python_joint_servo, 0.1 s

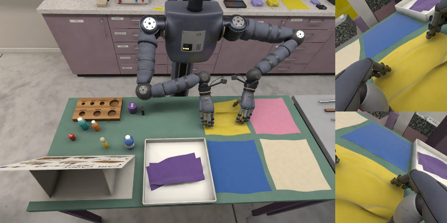R joints 54 10 -84 115 13 -98 96, 428 89 19, 9 19 -98, 100 -4 9, 96, tips 15 -12 123, 21 102 126, 4 106 126, -13 107 122, -28 104 103. L joints 67 83 -98 137 25 -43 78, 406 248 18, 5 -20 -98, -99 10 -8, 96, tips 15 12 123, 21 -104 125, 3 -106 125, -13 -107 122, -28 -104 102. Torso joints 681. Base. Camera 978 -198 826, -59 6 -80, 6 100 3
right.servo_j([0.941, 0.173, -1.473, 2.000, 0.225, -1.714, 1.683])
right.gripper.move(0.096)
right.move_thumb(0.015, -0.012, 0.123)
right.move_index(0.021, 0.102, 0.126)
right.move_middle(0.004, 0.106, 0.126)
right.move_ring(-0.013, 0.107, 0.122)
right.move_little(-0.028, 0.104, 0.103)
left.servo_j([1.164, 1.442, -1.709, 2.385, 0.444, -0.757, 1.363])
left.gripper.move(0.096)
left.move_thumb(0.015, 0.012, 0.123)
left.move_index(0.021, -0.104, 0.125)
left.move_middle(0.003, -0.106, 0.125)
left.move_ring(-0.013, -0.107, 0.122)
left.move_little(-0.028, -0.104, 0.102)
torso.move(0.681)
base.move(0.000, 0.000, 0.000)

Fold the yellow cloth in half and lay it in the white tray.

right.servo_j([0.936, 0.173, -1.478, 2.000, 0.218, -1.713, 1.686])
right.move_index(0.021, 0.106, 0.124)
left.servo_j([1.156, 1.440, -1.711, 2.387, 0.428, -0.758, 1.373])
left.move_index(0.021, -0.106, 0.125)
left.move_middle(0.004, -0.106, 0.125)
left.move_little(-0.028, -0.104, 0.103)
